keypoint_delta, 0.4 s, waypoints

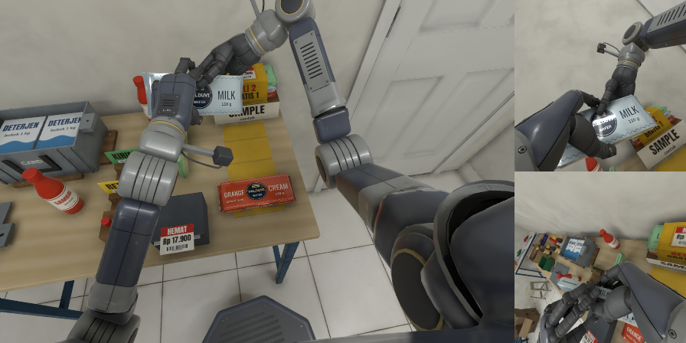R -123 332 449, -63 33 -71, -51 51 69, 21, tips 15 27 125, 21 64 126, 4 63 125, -12 62 121, -28 61 109. L -126 344 424, 6 62 78, -2 78 -62, 82, tips 15 -1 125, 23 -98 127, 7 -96 125, -9 -41 58, -21 -40 52. Base. Head -18 56. Camera 613, 0 83 56, 100 0 0

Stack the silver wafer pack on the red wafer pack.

R500500498509492489492509513t500493500i500509500m500509500r500511500l500514501 L500500501500487509499511490t500489501i500501501m500507500r500500500l500499499 B500499500 E500500
